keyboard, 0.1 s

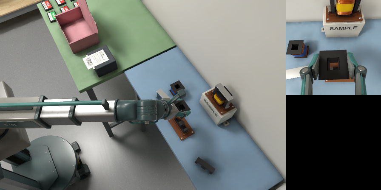R 124 916 429, 63 69 36, 49 0 -87, 50. Camera 1060, -4 88 47, 100 4 0

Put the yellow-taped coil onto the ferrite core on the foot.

> d1 f9 s2 e1 x10
